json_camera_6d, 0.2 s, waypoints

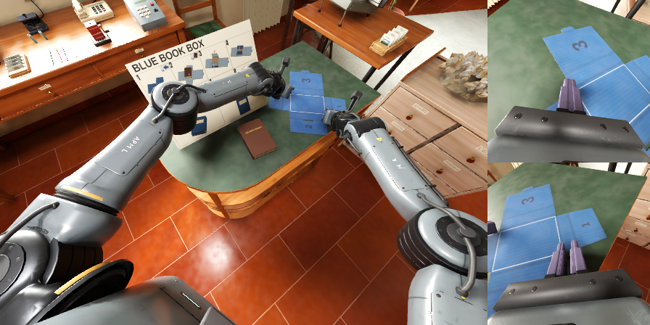R 366 -208 718, 18 -46 87, 97 20 -9, 13. L 201 -330 775, 54 -24 81, 72 62 -30, 0. Base. Camera 1421, 0 -42 -91
{"right": {"position": [0.366, -0.208, 0.718], "rotation": [0.137, -0.867, -0.480, 0.975, 0.203, -0.090], "gripper": 0.013}, "left": {"position": [0.201, -0.330, 0.775], "rotation": [0.432, -0.745, -0.509, 0.725, 0.622, -0.296], "gripper": 0.000}, "base": [0.000, 0.000, 0.000]}

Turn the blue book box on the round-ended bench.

{"right": {"position": [0.365, -0.205, 0.722], "rotation": [0.135, -0.871, -0.473, 0.975, 0.202, -0.093], "gripper": 0.000}, "left": {"position": [0.199, -0.328, 0.779], "rotation": [0.435, -0.747, -0.503, 0.728, 0.620, -0.292], "gripper": 0.000}, "base": [0.000, 0.000, 0.000]}
